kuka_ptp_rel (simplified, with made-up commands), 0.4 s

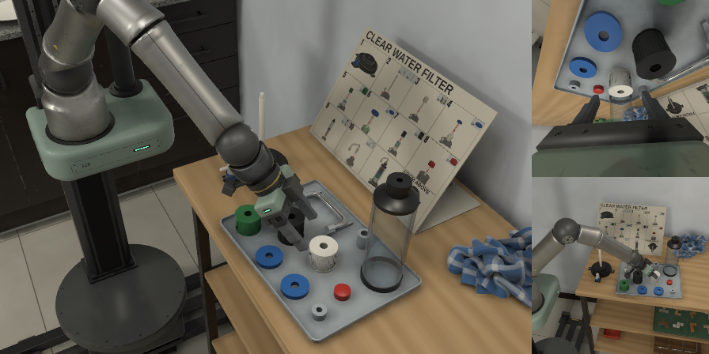R joints -8 38 17 100 27 12 -53, 624 291 92, 40 43 -81, -74 68 0, 76. Torso joints 536. Base. Camera 1289 -148 906, -67 35 -65, 47 88 0

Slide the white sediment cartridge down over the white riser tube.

PTP_REL {A1 -2.28, A2 5.78, A3 -0.85, A4 -4.51, A5 -0.67, A6 -1.73, A7 0.55}
